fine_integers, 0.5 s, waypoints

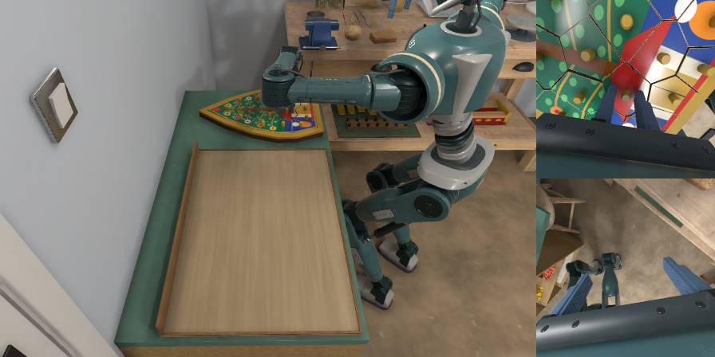R 356 -323 290, 0 0 -100, 0 -100 0, 110. L 457 188 47, 1 0 -100, -64 -77 -1, 28. Base. Camera -256 1040 801, 49 -51 -71, -73 -69 0
35590,-32297,28993,-31415,13,-5,11000,45703,18848,4745,-29512,10598,-136,2816,0,0,0

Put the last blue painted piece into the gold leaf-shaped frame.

35584,-32244,29034,-31425,17,-11,11000,45109,19463,9428,-29480,10711,-239,2817,-11,4,2
